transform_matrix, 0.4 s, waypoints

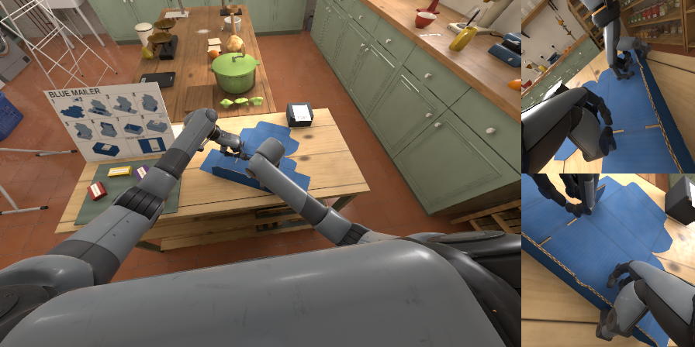R 451 -70 799, -44 21 -87, 79 -36 -49, 24, tips 17 19 108, 26 74 110, 6 44 75, -13 40 67. L 600 40 820, 0 -4 -100, 6 100 -4, 0, tips 17 -34 107, 24 -51 109, 6 -44 75, -13 -40 67. Head -8 59. Camera 115 -9 1447, 51 -7 -85, -14 -99 0
right matrix: 0.416 0.793 -0.444 0.451 0.909 -0.359 0.210 -0.070 0.007 -0.491 -0.871 0.799; gripper: 0.024; thumb: 0.017 0.019 0.108; index: 0.026 0.074 0.110; middle: 0.006 0.044 0.075; ring: -0.013 0.040 0.067
left matrix: -0.998 0.057 -0.003 0.600 0.057 0.998 -0.035 0.040 0.001 -0.035 -0.999 0.820; gripper: 0.000; thumb: 0.017 -0.034 0.107; index: 0.024 -0.051 0.109; middle: 0.006 -0.044 0.075; ring: -0.013 -0.040 0.067
head: -0.140 1.027

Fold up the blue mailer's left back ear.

right matrix: 0.423 0.764 -0.488 0.451 0.906 -0.366 0.213 -0.074 -0.016 -0.532 -0.847 0.788; gripper: 0.023; thumb: 0.018 0.021 0.107; index: 0.027 0.080 0.111
left matrix: -0.998 0.057 -0.004 0.604 0.057 0.997 -0.044 0.058 0.001 -0.044 -0.999 0.822; gripper: 0.001; thumb: 0.017 -0.041 0.108; index: 0.025 -0.051 0.109; ring: -0.013 -0.041 0.067
